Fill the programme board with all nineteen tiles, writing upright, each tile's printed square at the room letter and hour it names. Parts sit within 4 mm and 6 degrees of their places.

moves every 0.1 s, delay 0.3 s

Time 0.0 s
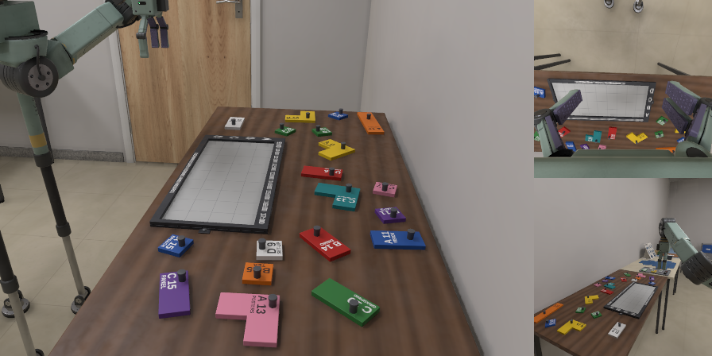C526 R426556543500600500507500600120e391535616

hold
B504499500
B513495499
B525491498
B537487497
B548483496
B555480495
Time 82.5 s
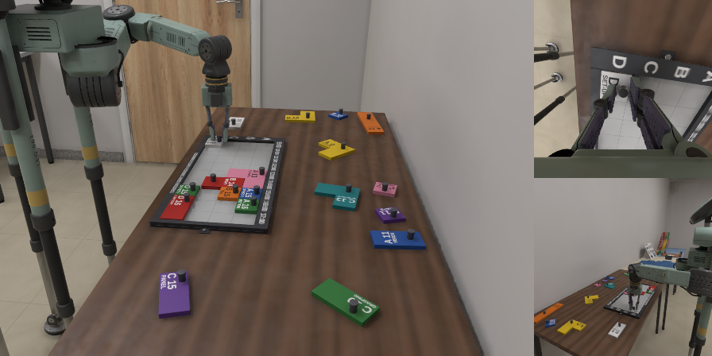C526 R463619566500600500600500505027e386549613

R500493500
R500488500
R500485500
R501485504
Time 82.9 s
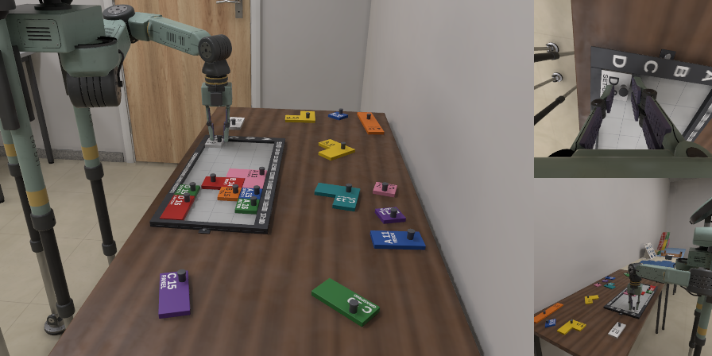C526 R463618566500600500600500505028e386548613

R502488510
R504491523
R507495538
R509498548e489512502
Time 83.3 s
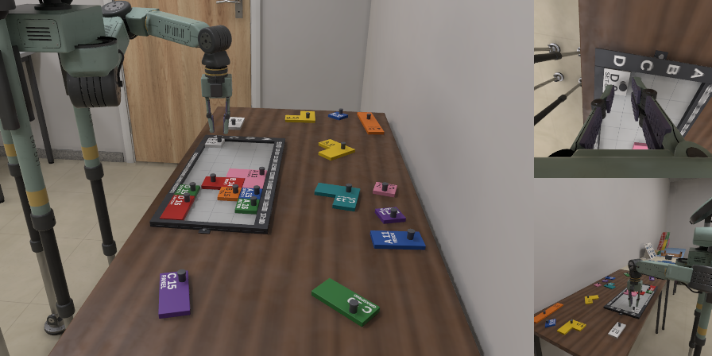C526 R463612567500600500600500505028e385546612

R509501552e492512502
R509504551
R508506548
R508506541
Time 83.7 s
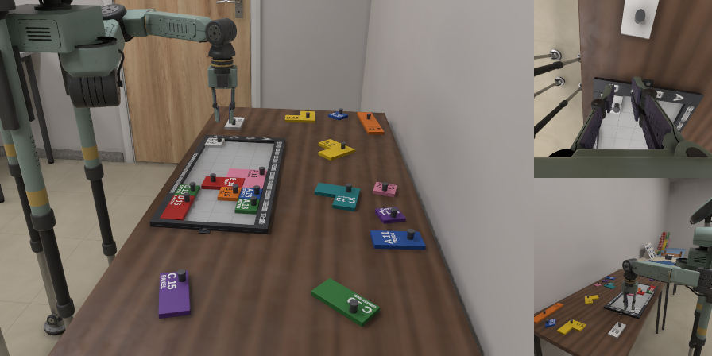C526 R466610584500600499600500505028e381548613

R506505531
R504504520
R502502509
R501501503
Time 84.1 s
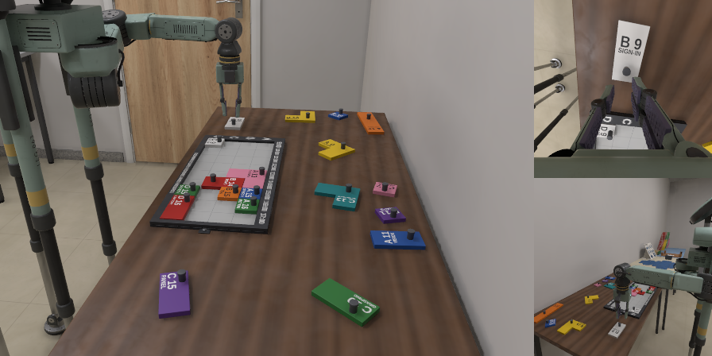C526 R469613603500600499600500505028e379552613

hold
hold
hold
hold
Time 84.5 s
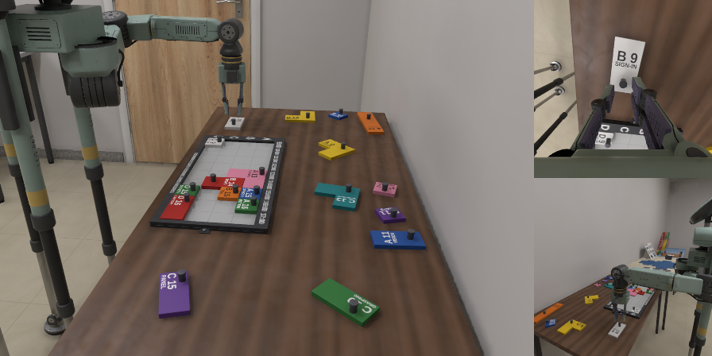C526 R470614607500600500600500505028e380553614

hold
R499505500
R499510501
R499514501
R500514500
R500511500
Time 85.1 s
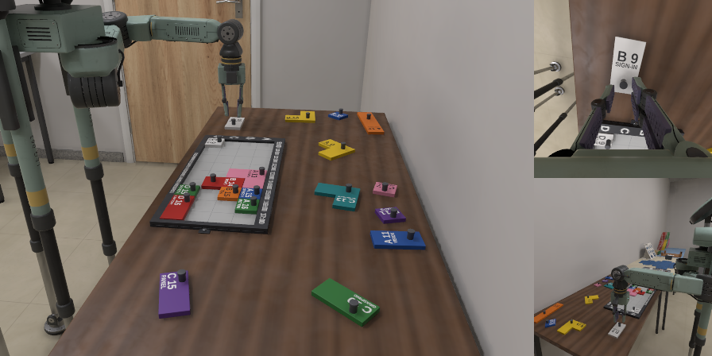C526 R470615607500600500600500505028e380553614

R500507500
hold
hold
hold
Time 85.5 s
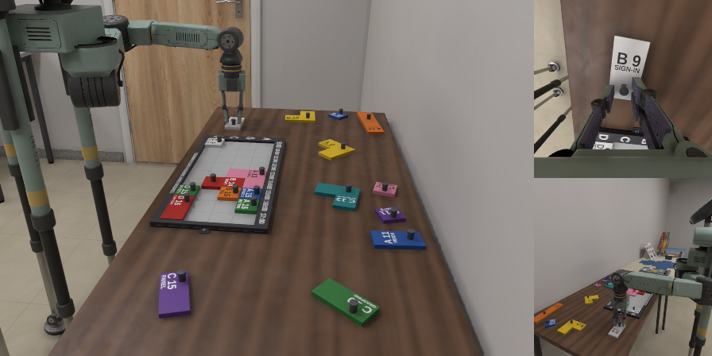C526 R470620607500600500600500505028e380556614

R500500500500500500472
hold
hold
hold
hold
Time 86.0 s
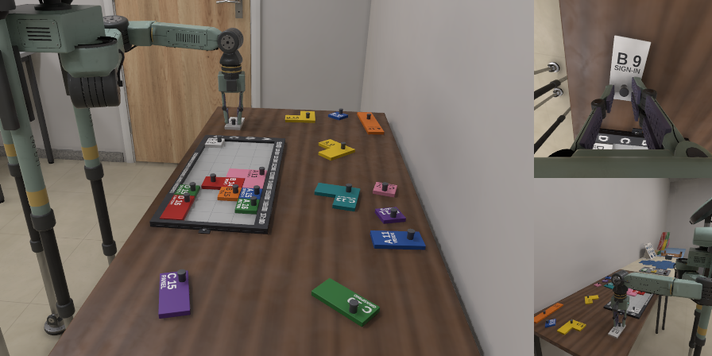C526 R470621607500600500600500505023e380556614

hold
hold
hold
R500497500
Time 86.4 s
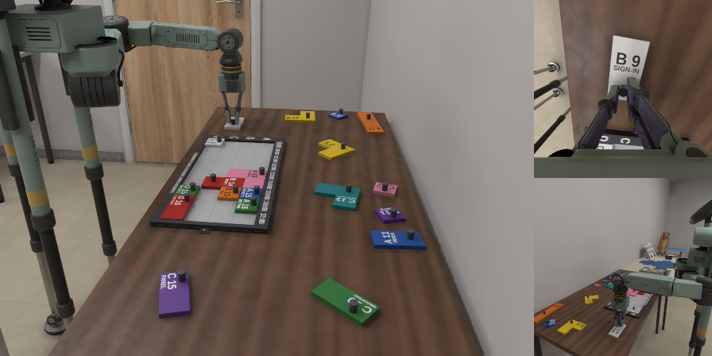C526 R470621607500600500600500505012e380556614

R500490500
R500484500
R500479500
R500479498500502500500
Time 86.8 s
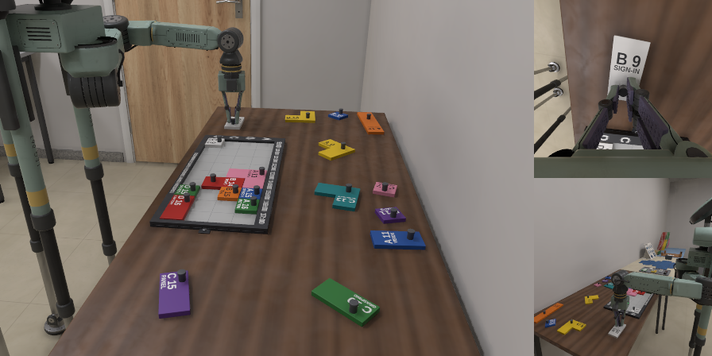C526 R470619607500600500600500505012e380555614

R500483495500506500500
R500489487499513501500
R501492478500522500500
R502495473500528500500e506505502
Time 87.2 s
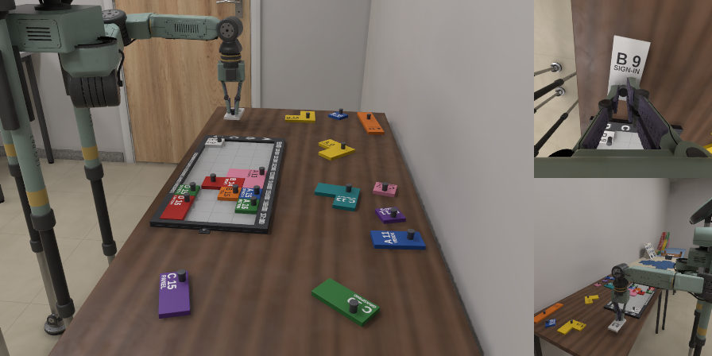C526 R470611606500600500600500501012e379551613

R502498471500530500500
R502500471499531500500
R502500471499531500500
R501500471500530500500
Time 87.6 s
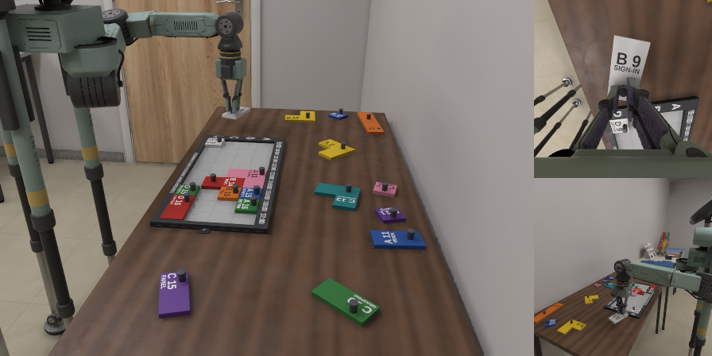C526 R470608595500600500593500463012e382552614

R501500469500531500500
R502501470500531500500
R502502470499531500500
R501503471499530500500
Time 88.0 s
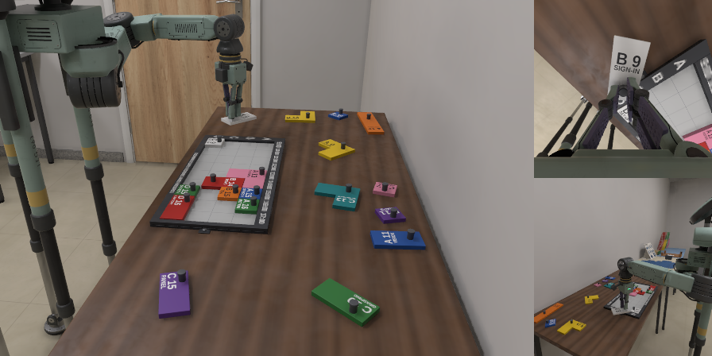C526 R471608584500600500570500429012e385554614

R501503472500528500500
R502504477500523500500
R501504483499518500500
R501503489499512500500
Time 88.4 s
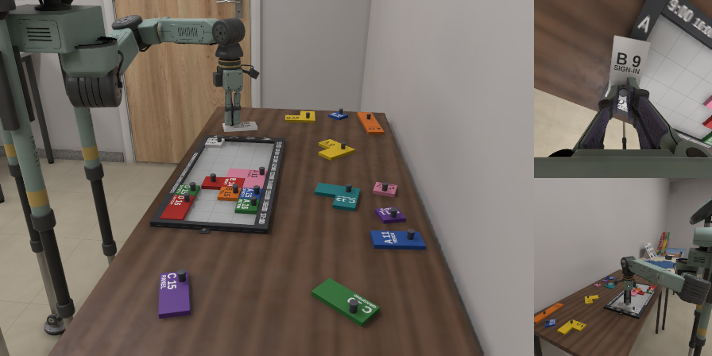C526 R472609570500600500526500403012e394557615

R500501495500506500500
R500501498
hold
hold
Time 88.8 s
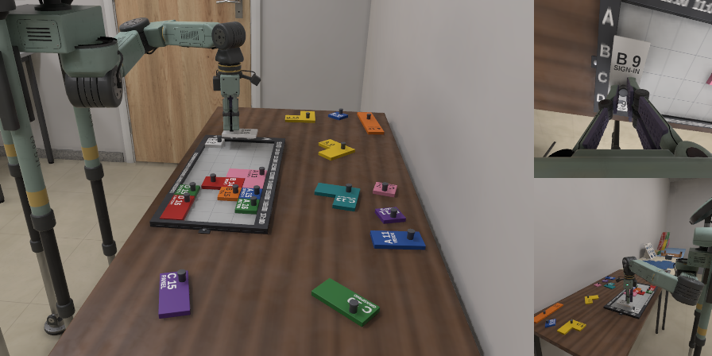C526 R472611564500600500507500400012e398558615

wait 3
R500505500
R500510500
R500512500
R500512500e500511502
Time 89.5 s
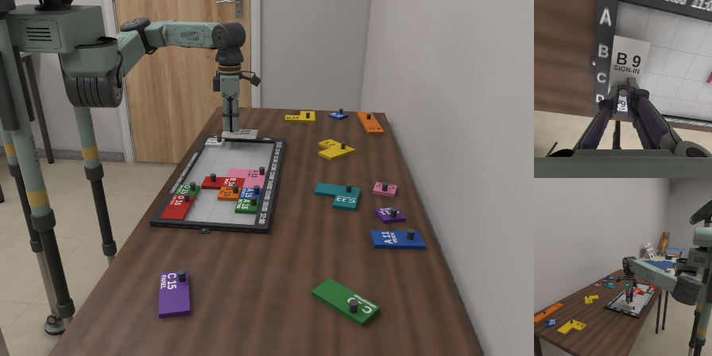C526 R472611564500600500506500400012e398558615

R500511500e501509501
R500510500
R499506502
R498503503
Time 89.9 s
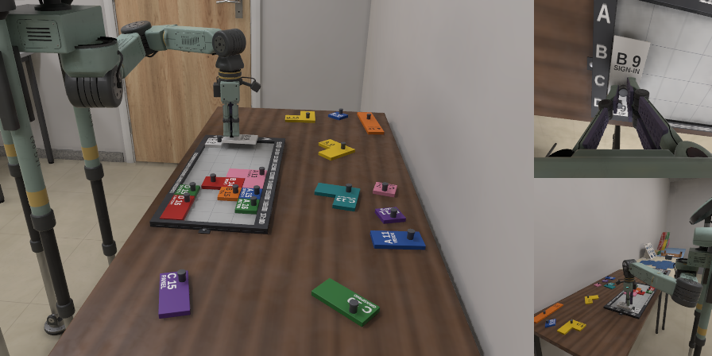C526 R472616564500600500506500400012e398562616

R498502502
R500502500
R500502500
hold
